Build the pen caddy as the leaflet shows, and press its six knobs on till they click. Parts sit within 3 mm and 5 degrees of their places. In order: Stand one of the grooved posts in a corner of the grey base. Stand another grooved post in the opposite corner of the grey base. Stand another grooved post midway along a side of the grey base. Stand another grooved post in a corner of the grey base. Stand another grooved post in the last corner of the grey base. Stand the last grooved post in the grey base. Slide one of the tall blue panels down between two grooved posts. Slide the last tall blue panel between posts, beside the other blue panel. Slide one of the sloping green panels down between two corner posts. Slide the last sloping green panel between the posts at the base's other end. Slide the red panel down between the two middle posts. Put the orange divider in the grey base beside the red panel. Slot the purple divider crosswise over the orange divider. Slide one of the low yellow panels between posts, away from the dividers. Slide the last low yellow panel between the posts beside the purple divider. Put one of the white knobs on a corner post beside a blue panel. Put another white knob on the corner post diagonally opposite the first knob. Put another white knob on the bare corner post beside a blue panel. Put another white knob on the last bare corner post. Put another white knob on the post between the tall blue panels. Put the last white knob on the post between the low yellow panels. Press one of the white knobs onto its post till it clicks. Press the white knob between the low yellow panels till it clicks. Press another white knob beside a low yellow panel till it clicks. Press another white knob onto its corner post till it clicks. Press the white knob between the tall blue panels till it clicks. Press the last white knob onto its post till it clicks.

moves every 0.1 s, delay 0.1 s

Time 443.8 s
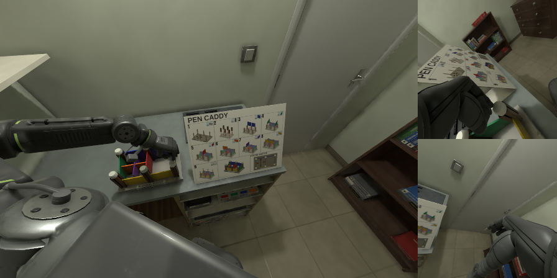C549 R610529314500600500539500592081t513489603i518589604m503590605r490590602l476588586e610502219 L466616326500600500403500475000t517463568i514454606m505463562r491467556l482468550e384548284 E523549

L487486545501481500500i501506498
L486486549501480500500i501505499
L486491547501481500500
L488498540500483500500i500501500
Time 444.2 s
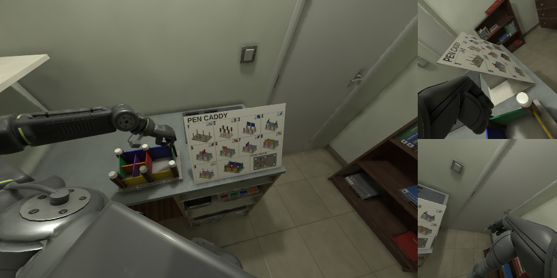C548 R609529314500600500539500592081t513489603i518589604m503590605r490590602l476588586e610502219 L462612340500600500410500457000t517463568i514459605m505463562r491467556l482468550e385550286 E523549

L492508526
L496515512501494500500
L499516503
L500513499
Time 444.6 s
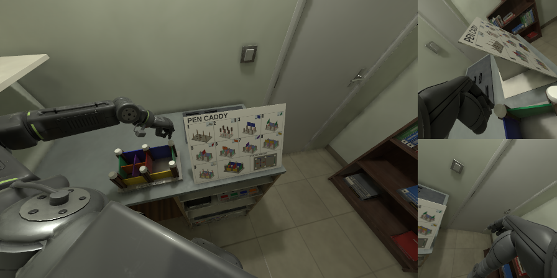C549 R609530314500600500539500592081t513489603i518589604m503590605r490590602l476588586e610502219 L459613350500600499417500444000t517463568i514460605m505463562r491467556l482468550e386552289 E523549

L500510499
L500510498
L500510499
L500512498
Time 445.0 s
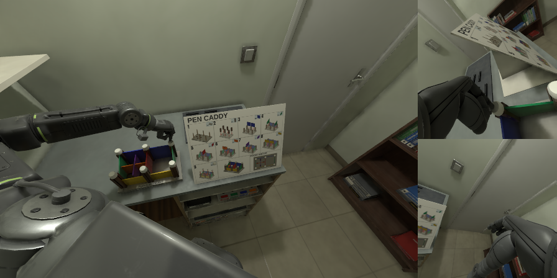C548 R609529314500600500539500592081t513489603i518589604m503590605r490590602l476588586e610502219 L459617351501600501417501444000t517463568i515461604m505463562r491467556l482468550e387553290 E523549

L499513498
L498514498i500497501
hold
hold
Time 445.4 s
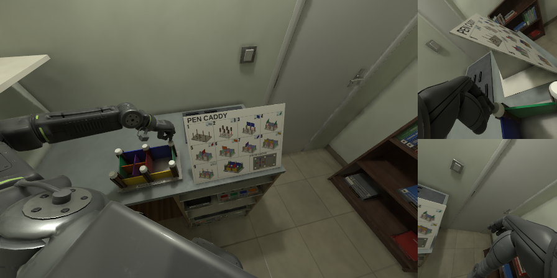C548 R609530314500600500539500592081t513489603i518589604m503590605r490590602l476588586e610502220 L459617352501600502417502444000t517463568i515463604m505463562r491467556l482468550e386554291 E523549

Li499497501
Li499494502
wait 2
L498504498i499495502
L498496498i499494502
L492493497499497501500i499493502
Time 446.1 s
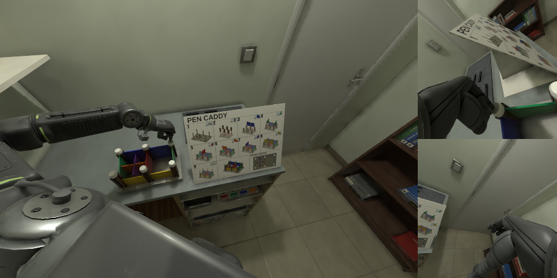C548 R609530314500600500539500592081t513489603i518589604m503590605r490590602l476588586e610502220 L459617352501600501417501444000t517463568i515462604m505463562r491467556l482468550e387554291 E523549

L484491495499493501500
L471488491500488500500i500499500
L460487488500483500500i500501500
L452486485500480500500i500501500
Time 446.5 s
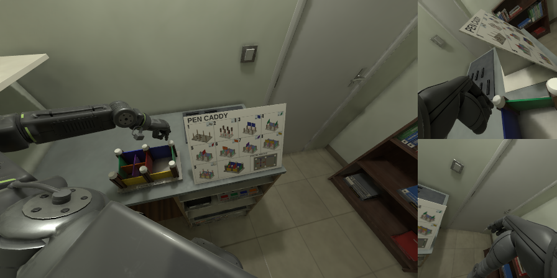C549 R609529314500600500539500592081t513489603i518589604m503590605r490590602l476588586e610502218 L453614350500600500423500437000t517463568i514459605m505463562r491467556l482468550e385550286 E523549

L449487485500478500500e491469459
L452492487500480500500
L458498489500482500500
L472508492
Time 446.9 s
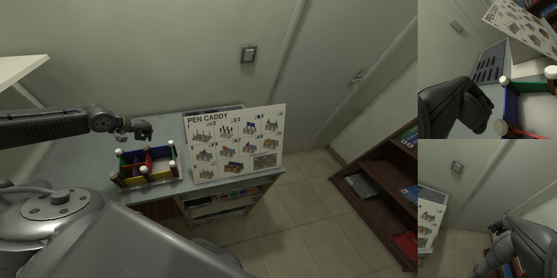C548 R609530314500600500539500592081t513489603i518589604m503590605r490590602l476588586e610502219 L438611346501600500439501420000t517463568i514460605m505463562r491467556l482468550e382540274 E523549

L485515495500494500500
L495516497
L499514499
L500511499
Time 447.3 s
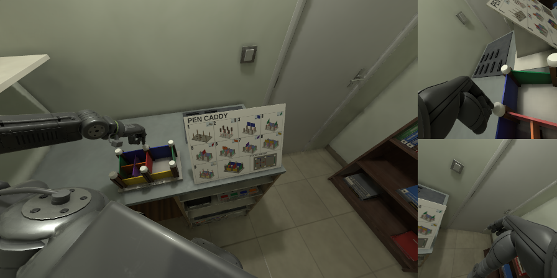C548 R609530314500600500539500592081t513489603i518589604m503590605r490590602l476588586e610502219 L432615345501600500446501416000t517463568i514460605m505463562r491467556l482468550e382537270 E523549

L500510499
L500509498
L500512498
L499513498
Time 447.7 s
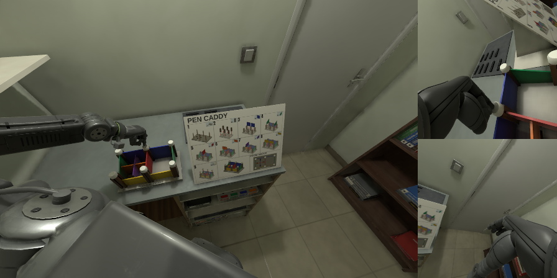C548 R609530314500600500539500592081t513489603i518589604m503590605r490590602l476588586e610502219 L432617345501600501446501416000t517463568i515461604m505463562r491467556l482468550e381538272 E523549

L499514498
hold
hold
hold
L498504498498500501500
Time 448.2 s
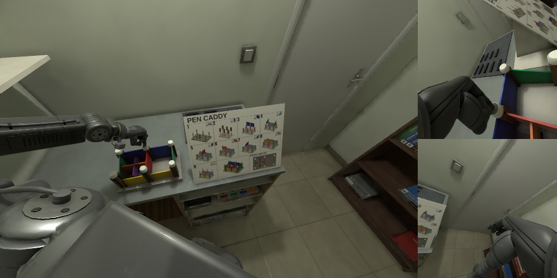C548 R609530314500600500539500592081t513489603i518589604m503590605r490590602l476588586e610503220 L432618346501600502446502416000t517463568i515463604m505463562r491467556l482468550e381539273 E523549

L498496498
L492493498i499497501
L483491496i499496501
L471488492i500498501
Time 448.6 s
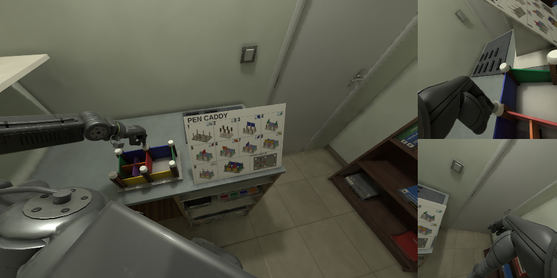C549 R610530314500600500539500592081t513489603i518589604m503590605r490590602l476588586e610502219 L432616345500600500446500416000t517463568i514460605m505463562r491467556l482468550e382538271 E523549

L460487488i500499500
L450485486i500501500
L446486486i500501500
L451492487
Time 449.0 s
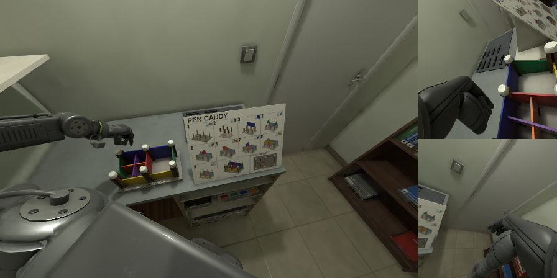C548 R609530314500600500539500592081t513489603i518589604m503590605r490590602l476588586e610502219 L418612342500600500446500416000t517463568i514459605m505463562r491467556l482468550e381533263 E523549

L460501489
L475510493
L487515496
L496515498
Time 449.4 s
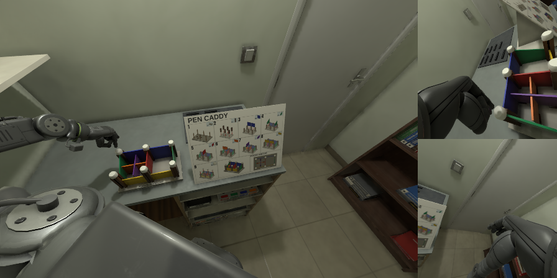C548 R610530314500600500539500592081t513489603i518589604m503590605r490590602l476588586e610502219 L406613339501600500446500416000t517463568i515460604m505463562r491467556l482468550e381536255 E523549

L499512498
L500510498
L500509498
L500509498
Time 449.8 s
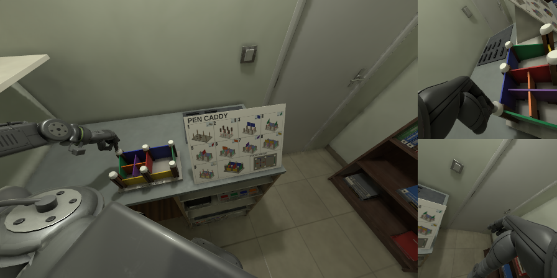C548 R609530314500600500539500592081t513489603i518589604m503590605r490590602l476588586e610502219 L405617339500600500446500416000t517463568i515461604m505463562r491467556l482468550e380537256 E523549

L500512498
L500513498
L499513498
L499513498
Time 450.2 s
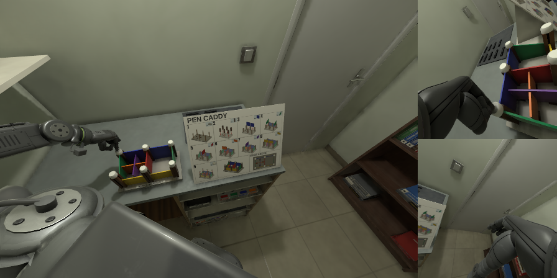C548 R609530314500600500539500592081t513489603i518589604m503590605r490590602l476588586e610503220 L405618339500600501446501416000t517463568i515463604m505463562r491467556l482468550e379538257 E523549

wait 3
L499504497i499496501
L499495498
L499485499i499495502
L498473502
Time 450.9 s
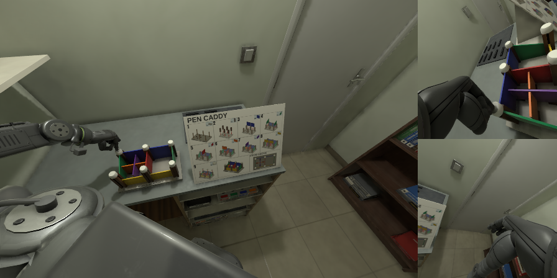C548 R609530314500600500539500592081t513489603i518589604m503590605r490590602l476588586e610502220 L405617339500600500446500416000t517463568i515462604m505463562r491467556l482468550e380538257 E523549

L493462510i500497501
L488456517i500499500
L486460521
L487469519
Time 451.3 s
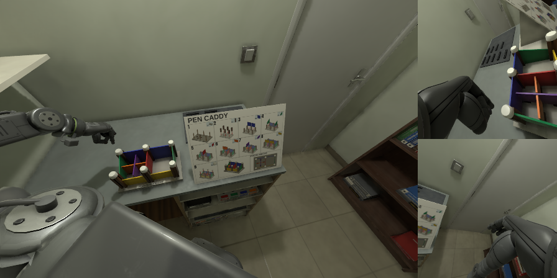C548 R609530314500600500539500592081t513490603i518589604m503590605r490590602l476588586e610502219 L404607342500600500446500416000t517463568i515460605m505463562r491467556l482468550e381536255 E523549

L491482513
Li500499501
hold
hold
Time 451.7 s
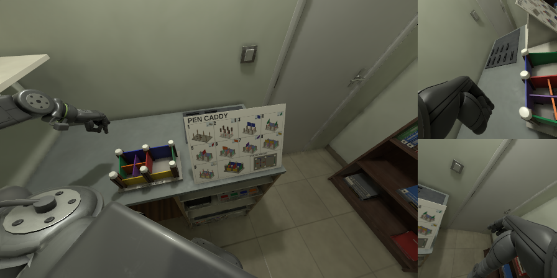C549 R610530314500600500539500592081t513489603i518589604m503590605r490590602l476588586e610502219 L400600347500600500446500416000t517463568i515461604m505463562r491467556l482468550e381537257 E523549

hold
hold
L504507494
L508516487
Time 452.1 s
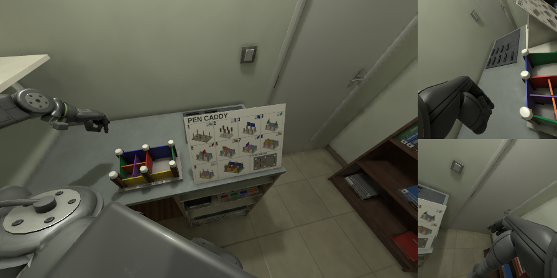C548 R609530314500600500539500592081t513489603i518589604m503590605r490590602l476588586e610502219 L400599347500600500446500416000t517463568i515460604m505463562r491467556l482468550e380537257 E523549

L513528478
L516536473
L513536477
L508532485
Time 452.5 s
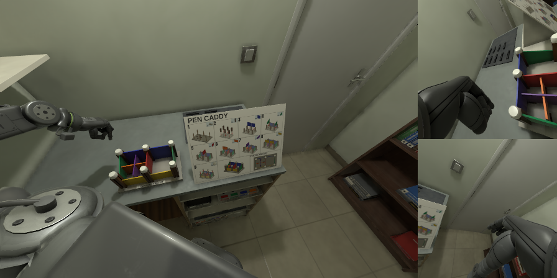C548 R609530314500600500539500592081t513489603i518589604m503590605r490590602l476588586e610502219 L403607342500600500446500416000t517463568i515460604m505463562r491467556l482468550e381536255 E523549

L504523493
L502516497
L501511499
L500510498
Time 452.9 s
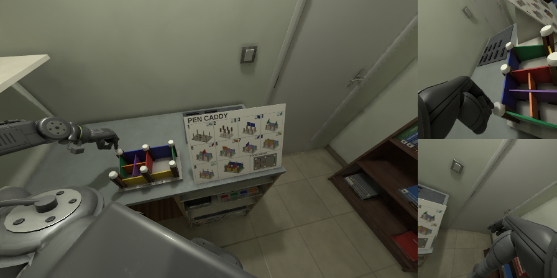C548 R610530314500600500539500592081t513489603i518589604m503590605r490590602l476588586e610502219 L405616339500600500446500416000t517463568i515460604m505463562r491467556l482468550e380537256 E523549

L500509498
L500510498
L499512498500500501500
L499513498i499498501
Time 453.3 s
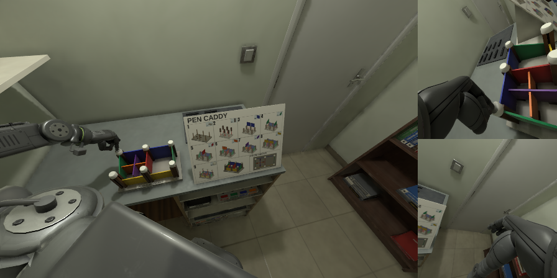C548 R609530314500600500539500592081t513489603i518589604m503590605r490590602l476588586e610502220 L405617339500600501446501416000t517463568i515462604m505463562r491467556l482468550e380538257 E523549

L500512497
Li499496502
L499512497
L498512498
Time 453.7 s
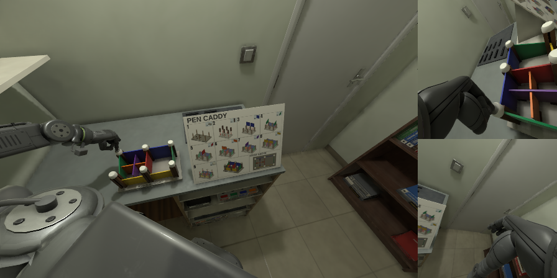C548 R609530314500600500539500592081t513489603i518589604m503590605r490590602l476588586e609503220 L405618340499600502446501416000t517463568i515464603m505463562r491467556l482468550e379538257 E523549

L497511497i499496501
L496511496i499495502
L497511495i499494502
L499511495
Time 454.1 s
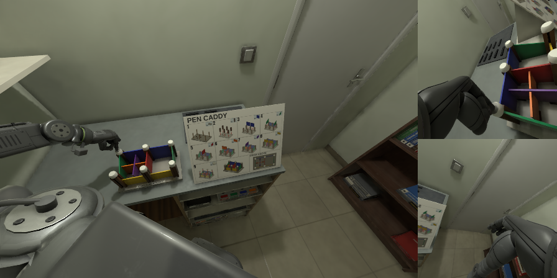C548 R609530314500600500539500592081t513489603i518589604m503590605r490590602l476588586e609503220 L405618340499600502446501416000t517464568i515463603m505463562r491467556l482468550e379538258 E523549

L500512497i499494502
L501512498i499493502
L500512498
L499513498
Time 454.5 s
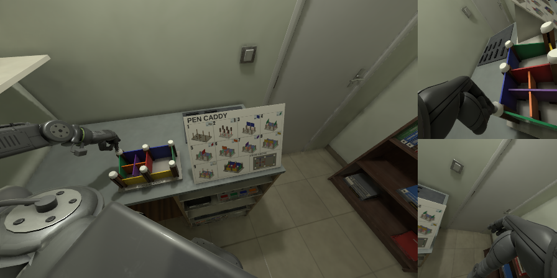C548 R609530314500600500539500592081t513489603i518589604m503590605r490590602l476588586e610502220 L405617340499600502446501416000t517463568i515462604m505463562r491467556l482468550e380538257 E523549

hold
Li498492502
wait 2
L499504498i498491503
L499495499
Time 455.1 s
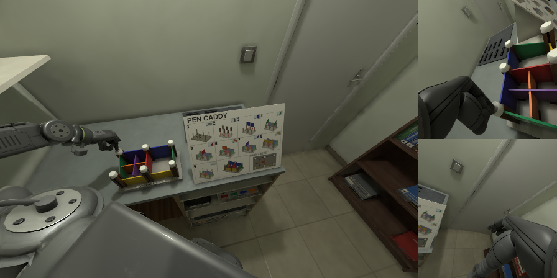C548 R609530314500600500539500592081t513489603i518589604m503590605r490590602l476588586e610503220 L405618340499600502446501416000t517463568i515463604m505463562r491467556l482468550e379538258 E523549

L499485500i498490503
L498474503i498491502
L493462510i500501500
L488456517i501505499
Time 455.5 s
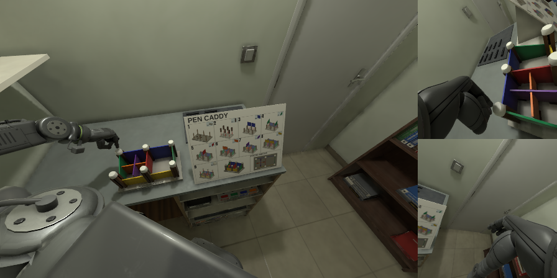C549 R610530314500600500539500592081t513489603i518589604m503590605r490590602l476588586e610502219 L405614339499600500446500416000t517463568i513453606m505463562r491467556l482468550e381537255 E523549

L486460521i501505499
L487469520
L491482513i500502499
L496491506
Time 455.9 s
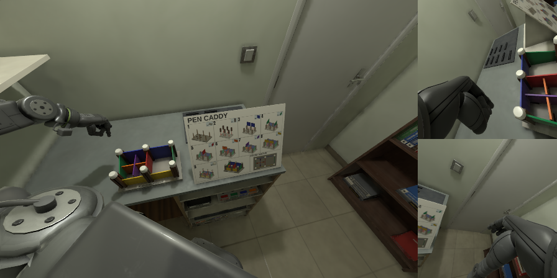C548 R610530314500600500539500592081t513489603i518589604m503590605r490590602l476588586e610502219 L401601346499600500446500416000t517463568i514459605m505463562r491467556l482468550e380537256 E523549

hold
hold
hold
hold
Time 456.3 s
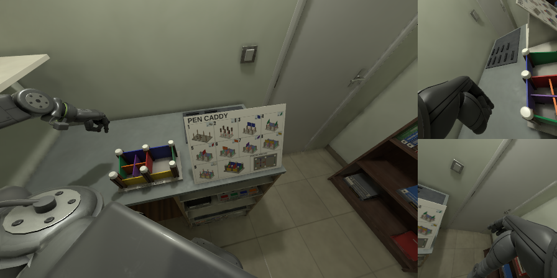C548 R609530314500600500539500592081t513489603i518589604m503590605r490590602l476588586e610502219 L400599347499600500446500416000t517463568i514460604m505463562r491467556l482468550e380537257 E523549

hold
L501502501500496500500
L503505502500493500500
L507508504500487500500
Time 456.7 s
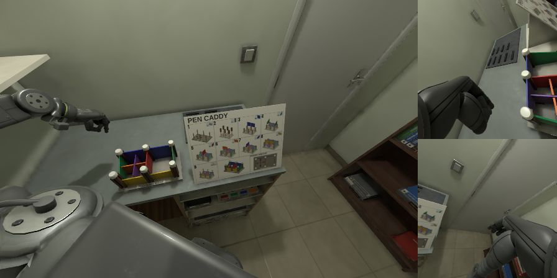C548 R610530314500600500539500592081t513489603i518589604m503590605r490590602l476588586e610502219 L400599347499600500446500416000t517463568i514460604m505463562r491467556l482468550e380537257 E523549

L509511505500483500500
L511513507500480500500
L512514508501478500500
L513515508501477500500
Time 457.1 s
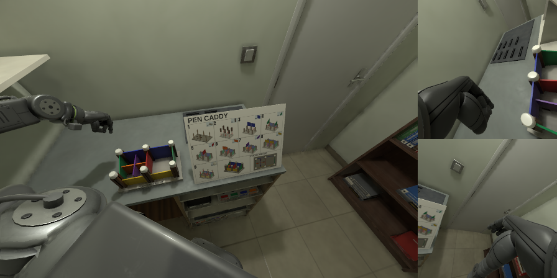C548 R609530314500600500539500592081t513489603i518589604m503590605r490590602l476588586e610502219 L402603349499600500462499408000t517463568i514460604m505463562r491467556l482468550e382533260 E523549

L514516508501477499500
L514516508500477499500
L514516508501477499500
L513515509501477499500
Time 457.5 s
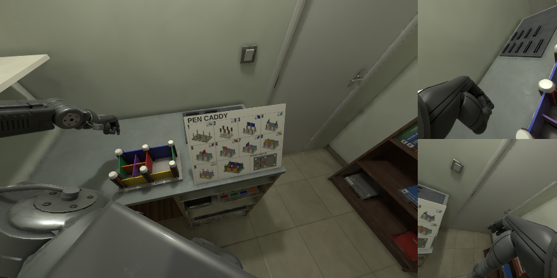C548 R609530314500600500539500592081t513489603i518589604m503590605r490590602l476588586e610502219 L406608352499600499486499401000t517463568i514460604m505463562r491467556l482468550e384528267 E523549

L512514509501477500500
L511513509501477500500
L511513509501478500500
L509510507501482500500
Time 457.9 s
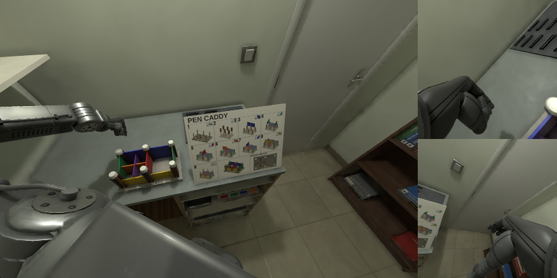C548 R609530314500600500539500592081t513489603i518589604m503590605r490590602l476588586e610502219 L411613355500600499512499401000t517463568i514460604m505463562r491467556l482468550e383535272 E523549

L507507505501487500500
L504504502501492500500
hold
hold
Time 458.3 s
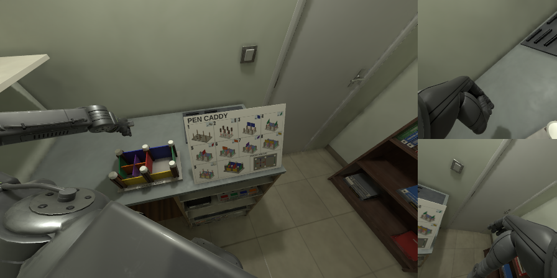C549 R609530314500600500539500592081t513489603i518589604m503590605r490590602l476588586e610502219 L413616358500600500529500404000t517463568i514460604m505463562r491467556l482468550e383540276 E523549

hold
hold
hold
hold
